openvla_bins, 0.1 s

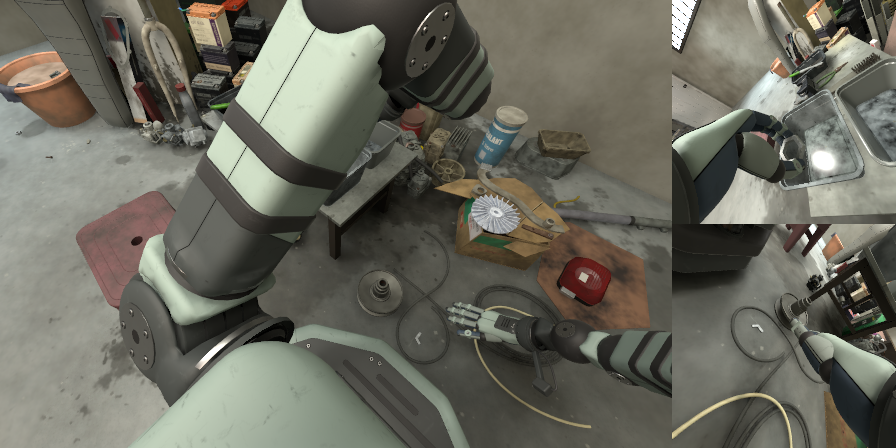R 335 263 674, 5 58 81, -78 -48 40, 24, tips 47 87 63, 22 118 84, 4 129 86, -15 122 81. L 26 -174 580, -10 45 89, 93 36 -8, 30, tips 13 -18 104, 20 -61 105, 5 -60 105, -8 -36 47. Head 43 56. Camera 806, 0 -56 -83

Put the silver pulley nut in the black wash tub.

128 128 128 128 128 128 76 128 128 128 128 128 128 128 128 128 128 128 128 118 114 134 128 132 138 46 128 128 128 128 128 128 128 128 128 128 128 128 128 128
